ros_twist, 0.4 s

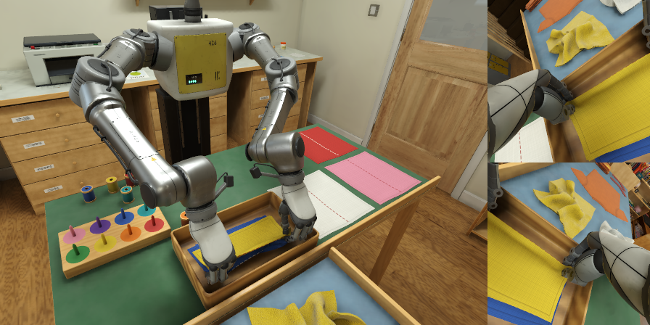R 791 -306 803, -21 0 -98, 98 -1 -21, 0, tips 18 45 133, 27 58 136, 6 56 134, -11 58 132. L 795 -96 802, -21 0 -98, -98 1 21, 0, tips 18 -48 131, 25 -63 134, 6 -57 135, -11 -58 132. Base. Camera 1156 -494 1360, -69 47 -55, 55 84 4

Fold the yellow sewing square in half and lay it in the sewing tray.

right_twist: {linear: {x: 0.000, y: 0.000, z: 0.000}, angular: {x: 0.00, y: 0.00, z: 0.00}}
right_gripper: {position: 0.030}
right_thumb: {thumb_x: -0.004, thumb_y: -0.039, thumb_z: 0.008}
right_index: {index_x: -0.003, index_y: 0.027, index_z: -0.001}
right_middle: {middle_x: 0.000, middle_y: 0.028, middle_z: 0.002}
right_ring: {ring_x: 0.000, ring_y: 0.017, ring_z: -0.003}
left_twist: {linear: {x: -0.001, y: 0.000, z: 0.000}, angular: {x: 0.00, y: 0.00, z: 0.00}}
left_gripper: {position: 0.031}
left_thumb: {thumb_x: -0.004, thumb_y: 0.033, thumb_z: 0.006}
left_index: {index_x: 0.002, index_y: -0.020, index_z: 0.003}
left_middle: {middle_x: 0.000, middle_y: -0.030, middle_z: -0.002}
left_ring: {ring_x: 0.000, ring_y: -0.018, ring_z: -0.002}
cmd_vel: {linear: {x: 0.000, y: 0.000}, angular: {z: 0.000}}
